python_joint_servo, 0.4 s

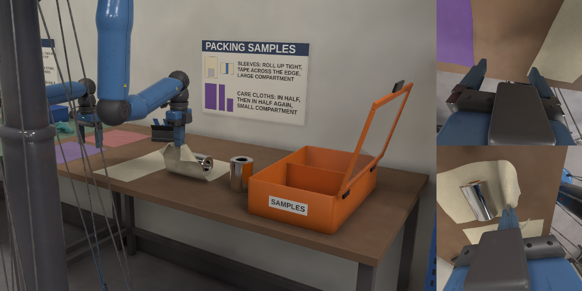R joints -1 -14 120 0 -106 91, 342 -211 141, 0 0 -100, -100 0 0, 2. L joints -5 -25 119 0 -94 5, 280 199 93, 0 0 -100, 0 -100 0, 94. Torso joints 831. Base. Camera -868 -1178 560, 80 53 -27, 55 -83 0
right.servo_j([-0.016, -0.249, 2.095, 0.001, -1.846, 1.586])
right.gripper.move(0.002)
left.servo_j([-0.082, -0.435, 2.078, 0.000, -1.643, 0.082])
left.gripper.move(0.094)
torso.move(0.831)
base.move(0.000, 0.000, 0.000)

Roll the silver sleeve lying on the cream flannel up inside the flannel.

right.servo_j([-0.005, -0.079, 1.995, 0.002, -1.923, 1.576])
